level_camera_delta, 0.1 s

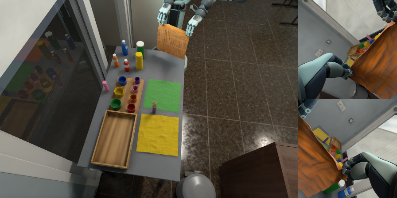R 102 704 991, -18 94 -30, -48 -35 -81, 0, tips 13 37 103, 17 49 106, 3 47 104, -11 42 102. L 257 708 892, -22 94 -27, 56 34 76, 0, tips 12 -33 106, 16 -44 106, 2 -43 108, -10 -38 103. Base. Camera 971, 1 87 50, 100 -1 0

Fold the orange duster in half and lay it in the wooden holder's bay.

R500500500t502514494i499486495m500496498r500501500 L500500500500500500501t503473490i501516494m502510495r500500500
